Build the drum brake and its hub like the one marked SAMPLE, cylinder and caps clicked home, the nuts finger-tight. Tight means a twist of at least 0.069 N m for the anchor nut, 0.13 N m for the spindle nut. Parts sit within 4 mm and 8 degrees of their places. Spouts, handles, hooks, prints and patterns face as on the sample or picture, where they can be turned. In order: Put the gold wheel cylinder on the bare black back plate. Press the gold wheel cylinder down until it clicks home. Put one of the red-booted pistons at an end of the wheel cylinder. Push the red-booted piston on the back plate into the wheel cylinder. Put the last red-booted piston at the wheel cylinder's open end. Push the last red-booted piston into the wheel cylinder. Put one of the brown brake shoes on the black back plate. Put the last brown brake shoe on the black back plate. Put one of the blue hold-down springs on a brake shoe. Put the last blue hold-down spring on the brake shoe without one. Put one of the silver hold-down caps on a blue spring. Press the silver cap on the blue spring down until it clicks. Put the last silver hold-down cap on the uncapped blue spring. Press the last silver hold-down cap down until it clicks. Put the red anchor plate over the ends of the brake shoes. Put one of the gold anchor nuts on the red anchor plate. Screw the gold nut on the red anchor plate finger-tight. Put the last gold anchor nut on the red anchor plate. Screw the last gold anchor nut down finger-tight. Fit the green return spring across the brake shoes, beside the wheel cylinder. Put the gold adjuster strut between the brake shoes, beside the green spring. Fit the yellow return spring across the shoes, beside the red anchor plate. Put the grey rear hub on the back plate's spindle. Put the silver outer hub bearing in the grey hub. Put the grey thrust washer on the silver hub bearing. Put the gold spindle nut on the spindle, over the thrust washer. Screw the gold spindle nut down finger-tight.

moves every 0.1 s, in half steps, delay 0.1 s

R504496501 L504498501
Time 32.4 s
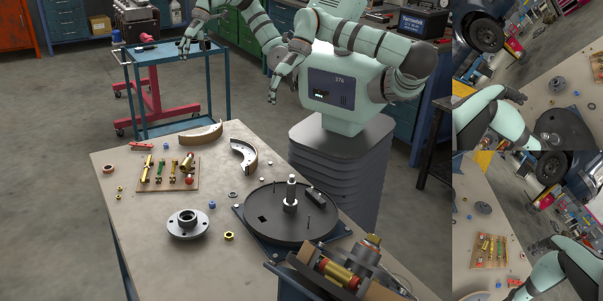C531 R470608600500600500432500426080t513490603i518589604m503590605e518579683 L536611513500600501567500574081t513510603i518411604m503410605e617584495

R502496501
R496498505500496500500 L503496500
R486500509501488498500e472524504
R474504515501482496500e452542504
R461514519502474494500e439556502
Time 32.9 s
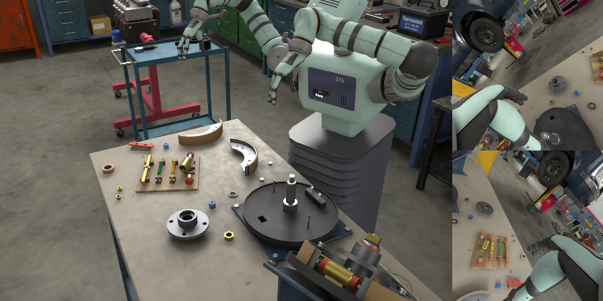C531 R468609601501600500435501424080t513490603i518589604m503590605e516581683 L536611513500600501567499574081t513510603i518411604m503410605e617584495

R454526515504464495500e429568492
R449538505505454494500e417582478
R450554490506444495500e410594460
R453568473508434496500e409596437
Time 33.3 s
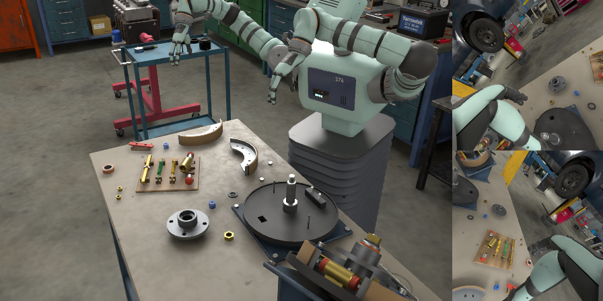C531 R458615604506600503458505409080t513490603i518589604m503590605e501596681 L536611513500600500567500574081t513510603i518411604m503410605e617584495

R463578450507426498500e413592413
R477580428507418500500e426586392
R493582410506412502500e439570375
R506576395505408506500e455560359
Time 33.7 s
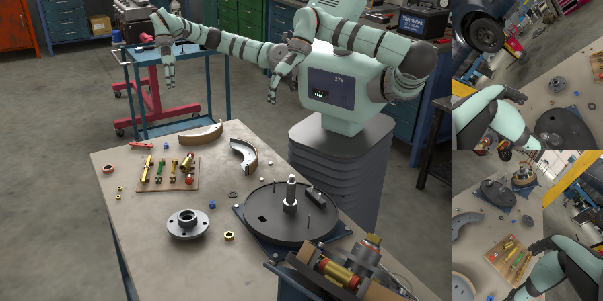C531 R449632594504599511513510401080t513490603i518589604m503590605e482615664 L536611513500600500567500574081t513510603i518411604m503410605e617584495

R521564388503410510500e472546357
R532554390503414510500
R539544397500420510500
R541532411500430510500
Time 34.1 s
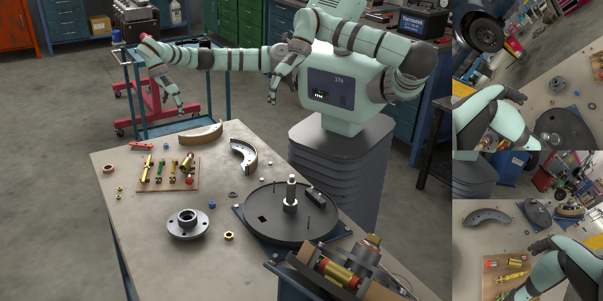C531 R451647570491599513572515432080t513490603i518589604m503590605e476625634 L536611513500600501567499574081t513510603i518411604m503410605e617584495

R538520429501444508500
R531512448500458507500
R521506468499474504500
R511500488499488502500
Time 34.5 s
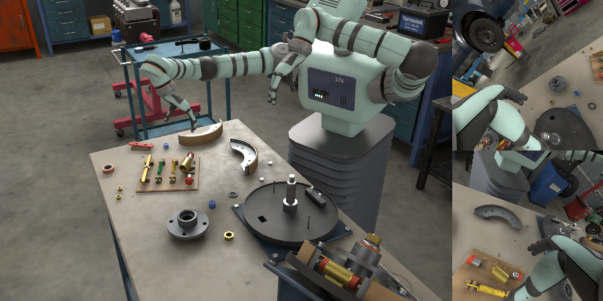C531 R458653554481598507593520470080t513490603i518589604m503590605e479627614 L536611513500600501567499574081t513510603i518411604m503410605e617583496

hold
hold
hold
hold
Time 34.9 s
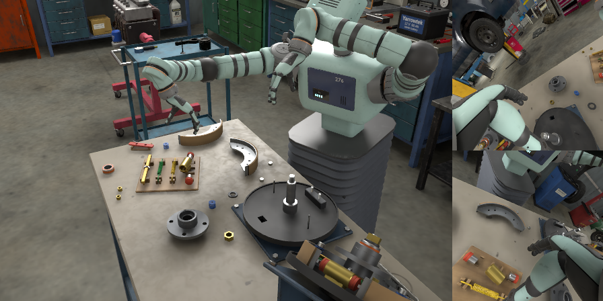C531 R459654552480598505595520475080t513490603i518589604m503590605e479627612 L536611513500600501567499574081t513510603i518411604m503410605e617583496

R504494501
R506494502
hold
R503496502
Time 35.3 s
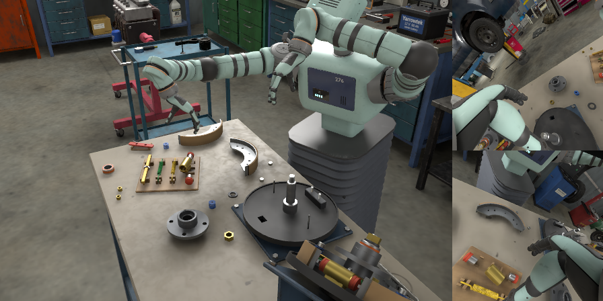C531 R460653552480598505595520475080t513490603i518589604m503590605e479627613 L536611513500600501567499574081t513510603i518411604m503410605e617583496

hold
hold
R504514501t500505501i500495501m500494500 L516496492
R504534501t500511501i500489501m500489500 L532496481
R504558501t500511501i500487501m500488500 L551494468
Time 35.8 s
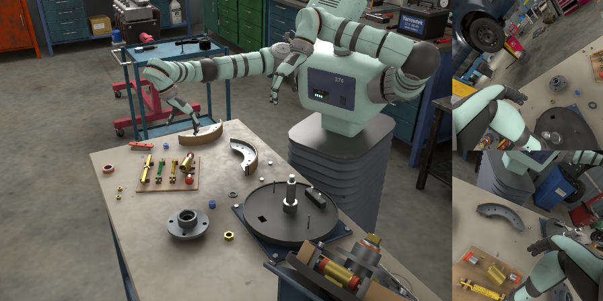C531 R460656552480598505595520475080t513493604i518585605m503586605e479628613 L538611512500600500567500574081t513510603i518411604m503410605e618584495

R502578501502502501500t500512500i500489500m500488500 L565492459
R503584502t500508500i500494500 L577490453
R504580501t500511500i500494500m500496500 L583490449
R504560501t500502500i500499500 L585488446
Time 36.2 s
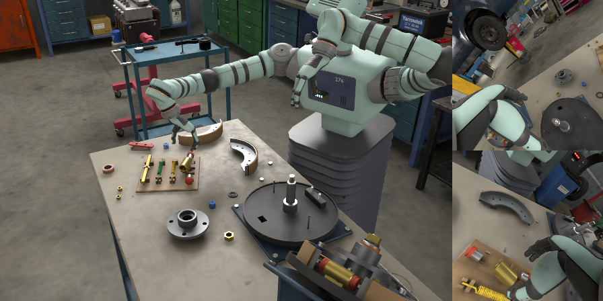C531 R460673552480598506594521475054t513506605i518573606m503573605e480639614 L553610502500600501567500574081t513510603i518411604m503410605e633586491

R503538502t500504500i500498500m500498500 L582488447
R503516502t501519497i500487499m500491499 L582490447
R502502501t500501500i500499500m500498500 L581490448498500499500
Ri500501500m500499500 L575490453
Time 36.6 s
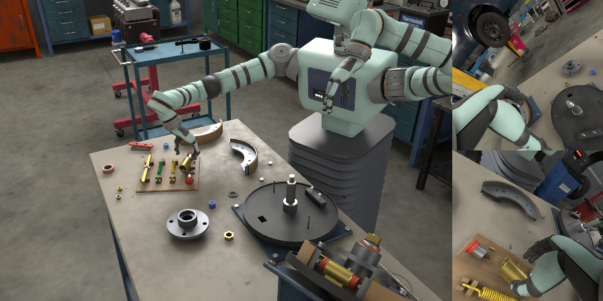C531 R460681552480598506594521475035t513518604i518564605m503568605e481645614 L571608490499600500568500574081t513510603i518411604m503410605e653590490

Ri500505500 L567492457
L550494470
L530494483
L513496492
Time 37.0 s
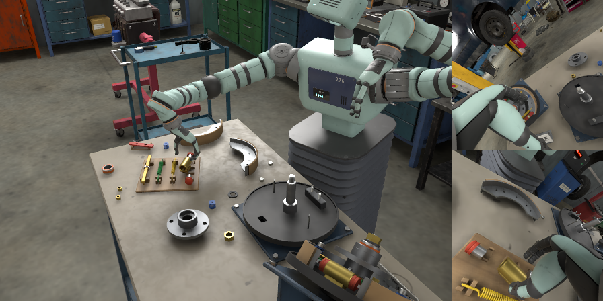C531 R460681552480598506594521475045t513511605i518569605m503568605e481645614 L583607482499600500568500574081t513510603i518411604m503410605e667594493

hold
L500496503
hold
hold
hold
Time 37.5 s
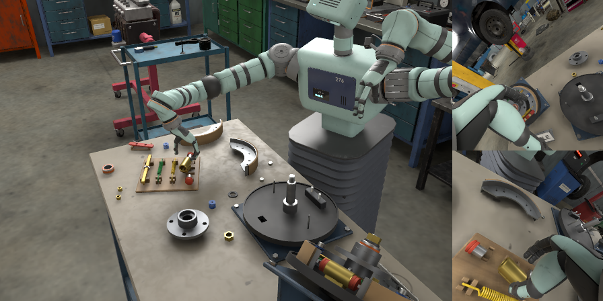C531 R460681552480598506594521475045t513510605i518569605m503568605e481645614 L584607481500600500568500574081t513510603i518411604m503410605e668595494

L502496504
L502494504
hold
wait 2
R502510501
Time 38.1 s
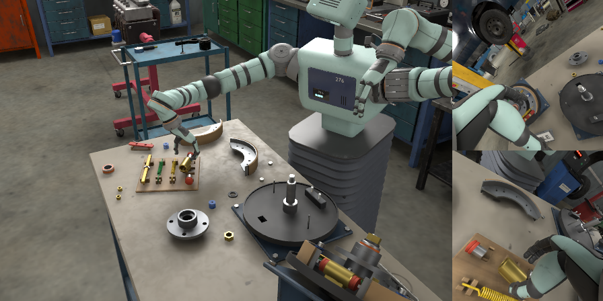C531 R460681552480598506594521475045t513510605i518569605m503568605e481645614 L584607481500600500568500574081t513510603i518411604m503410605e668594494

R500524503
R500530503
R500530503
R502526501
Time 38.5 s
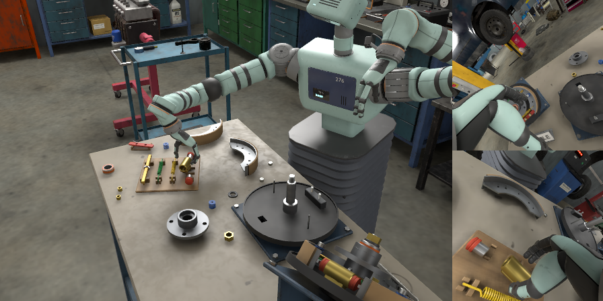C531 R460686552480598506594521475045t513510605i518569605m503568605e482648614 L584607481500600500568500574081t513510603i518411604m503410605e668594494

R502520501
R500510503
hold
hold
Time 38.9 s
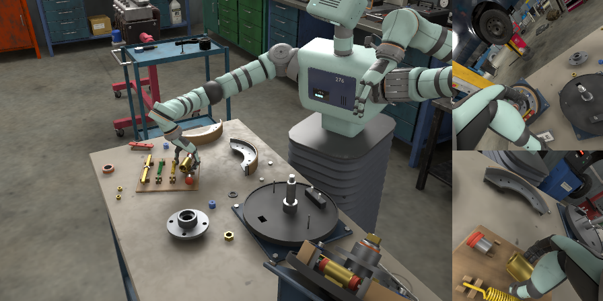C531 R459691552480598506594521475045t513510605i518569605m503568605e483650613 L584607481500600500568500574081t513510603i518411604m503410605e668594494

Rt500504500i500497500m500497500
Rt500506500i500495500m500495500
Rt500506500i500495500m500495500
Rt500505500i500495500m500495500
R503498502t500504500i500495500m500495500
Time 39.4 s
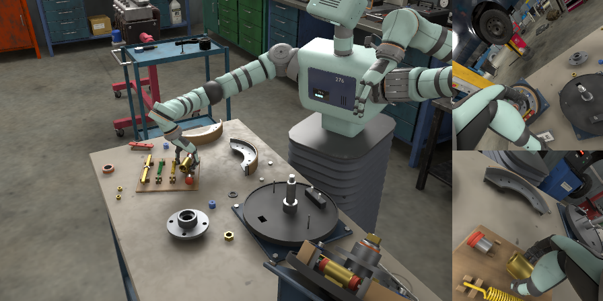C531 R459691552480598506594521475035t513516605i518564605m504564605e483650614 L584607481500600500568500574081t513510603i518411604m503410605e668594494

Rt500504500i500495500m500495500
Rt500504500i500495500m500495500
Rt500502500i500494500m500495500
Ri500499500m500499500
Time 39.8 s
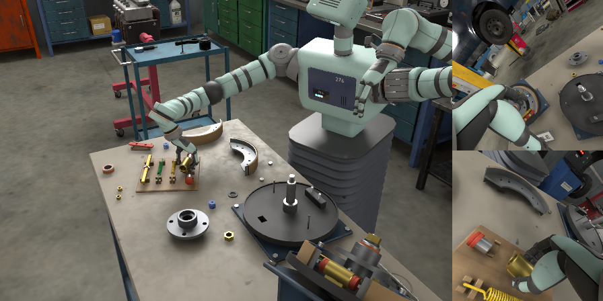C531 R460691552480598506594521475027t513519605i518558606m504558605e483651614 L584607481500600500568500574081t513510603i518411604m503410605e668594494

Rt500509498i500496499m500498499
Rt501517495i500492497m500496498
Rt502521494i499488497m500494498
Rt502519494i499488496
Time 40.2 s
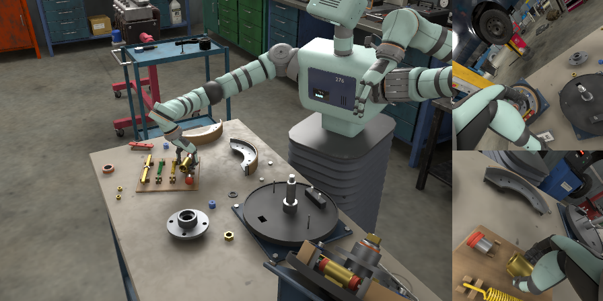C531 R459691552480598506594521475024t513521604i518557605m503558605e483651614 L584607481500600500568500574081t513510603i518411604m503410605e668594494

Rt502519494i499487496m500493497
hold
Rm500493498
hold
R502494501
R502482501
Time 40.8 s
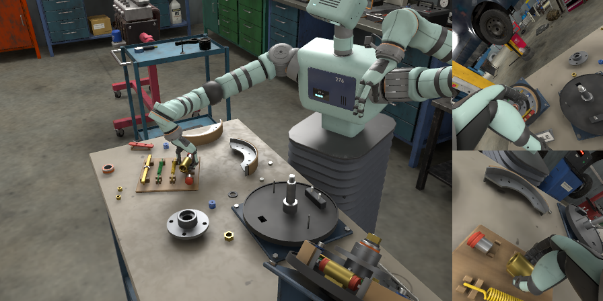C531 R459691552480598506594521475024t513521604i517557605m503558605e483651614 L584607481500600500568500574081t513510603i518411604m503410605e668594494

R502468501
R502454501
R503448502
R503452502
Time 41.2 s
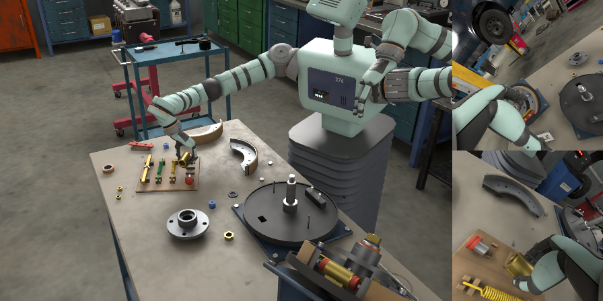C531 R459684552480598506594521475024t513521604i517557605m503558605e482647614 L584607481500600500568500574081t513510603i518411604m503410605e668594494

R503466502
R502482501
hold
hold
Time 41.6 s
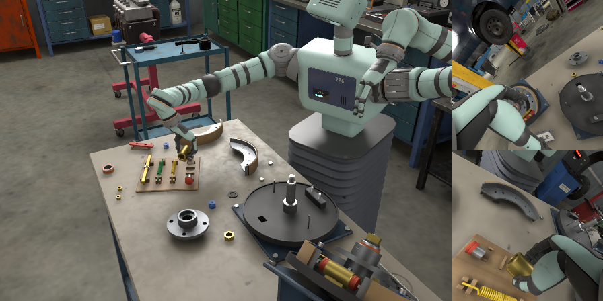C531 R459679552480598506594521475024t513521604i517557605m503558605e481643614 L584607481500600500568500574081t513510603i518411604m503410605e668594494

hold
hold
B501505496
B503515490
B506526483
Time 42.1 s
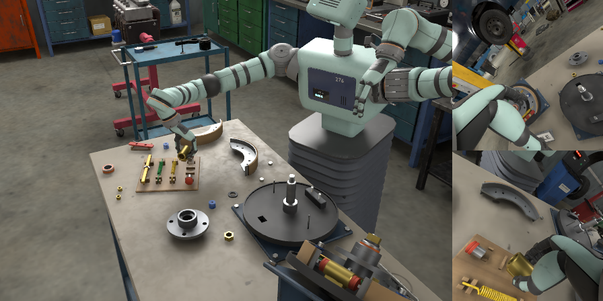C531 R459679552480598506594521474024t513521604i517557605m503558605e481643614 L584606481500600500568500573081t513510603i518411604m503410605e668594493

Rt501519495 B509535476
B511544470
R504494498 L505500496 B513552465
B515557461
